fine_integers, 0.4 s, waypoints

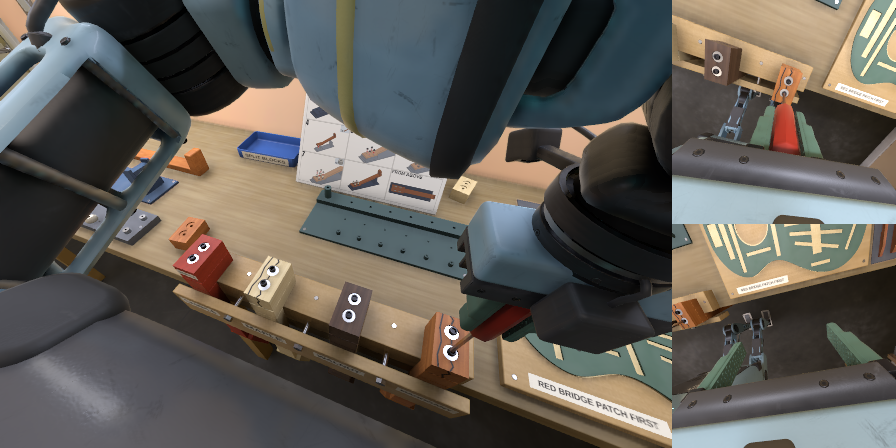R 290 -365 302, 0 0 -100, 0 -100 0, 110. L 317 -80 218, 1 1 -100, 9 -100 -1, 26. Base. Head 20 48. Camera 188 27 447, 63 23 -74, 34 -94 0
29046,-36498,30242,31412,13,39,11000,31682,-7957,21755,-31329,-1388,-114,2625,0,0,0,3497,8392

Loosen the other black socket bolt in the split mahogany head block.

29106,-36518,30228,31413,13,36,11000,31786,-7772,21757,-30986,4671,-45,2,-14,16,0,3486,8389
